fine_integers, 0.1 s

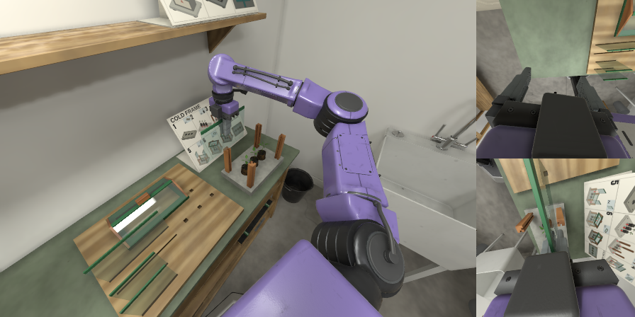R 562 -324 299, 0 1 -100, 97 23 0, 8. L 401 440 380, 0 0 -100, 0 -100 0, 94. Base. Head -37 46. Camera 115 -49 686, 56 -42 -72, -60 -80 0
56239,-32413,29921,-19428,-24591,-59,824,40071,44005,38047,-31416,-2,-7,9400,0,0,0,-6440,8001

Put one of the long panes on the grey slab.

58538,-39512,30058,-19576,-24591,-92,14,40041,44044,38034,-31418,-3,-2,9400,0,1,-2,-6432,8000
